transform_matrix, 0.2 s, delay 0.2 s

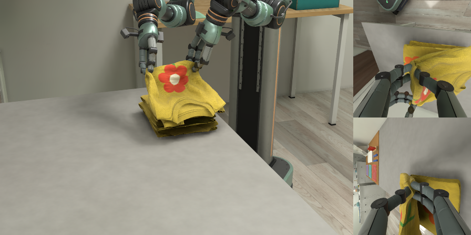R 756 -22 952, 62 38 -68, -42 -58 -70, 0, tips 0 -9 145, 12 5 146, -12 6 146. L 657 73 952, 6 -40 -91, 69 68 -26, 2, tips 0 11 146, 12 -7 147, -12 -8 146. Base. Camera 1941 689 1379, -82 -43 -39, -46 89 -1
right matrix: 0.662 -0.417 0.623 0.756 -0.722 -0.579 0.379 -0.022 0.203 -0.700 -0.685 0.952; gripper: 0.000; thumb: 0.000 -0.009 0.145; index: 0.012 0.005 0.146; middle: -0.012 0.006 0.146
left matrix: -0.725 0.687 0.056 0.657 0.613 0.680 -0.403 0.073 -0.315 -0.257 -0.914 0.952; gripper: 0.002; thumb: 0.000 0.011 0.146; index: 0.012 -0.007 0.147; middle: -0.012 -0.008 0.146
base: 0.000 0.000 0.000

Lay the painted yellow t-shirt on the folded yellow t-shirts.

right matrix: 0.662 -0.417 0.623 0.746 -0.722 -0.579 0.379 -0.032 0.203 -0.700 -0.684 0.936; thumb: 0.000 0.017 0.128; index: 0.012 -0.015 0.135; middle: -0.012 -0.013 0.136
left matrix: -0.725 0.687 0.056 0.646 0.613 0.680 -0.403 0.064 -0.315 -0.258 -0.914 0.935; gripper: 0.000; thumb: 0.000 -0.018 0.129; index: 0.012 0.017 0.135; middle: -0.012 0.014 0.135
